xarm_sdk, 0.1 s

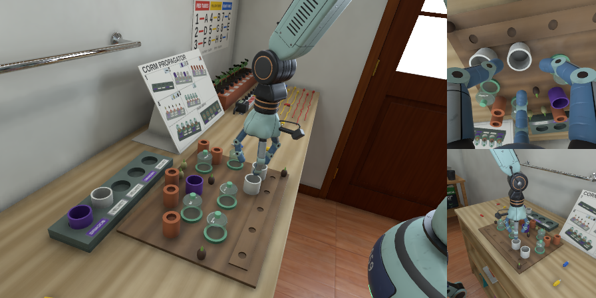R 380 -160 102, 0 0 -100, 63 78 0, 57, tips 0 -36 146, 32 18 146, -32 19 147. Base. Camera 279 454 481, 26 -83 -49, -93 -35 11
arm.set_servo_cartesian([379.9, -160.3, 102.2, 179.9, -0.2, 140.9])
arm.set_gripper_position(341)
arm.move_thumb(0.0, -36.4, 146.4)
arm.move_index(31.5, 18.0, 146.5)
arm.move_middle(-31.6, 18.6, 146.6)
base.move(0.0, 0.0, 0.0)

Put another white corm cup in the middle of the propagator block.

arm.set_servo_cartesian([375.6, -163.3, 96.0, 180.2, -0.3, 140.9])
arm.move_thumb(0.0, -36.6, 146.5)
arm.move_index(31.2, 18.5, 146.4)
arm.move_middle(-31.3, 18.5, 146.5)
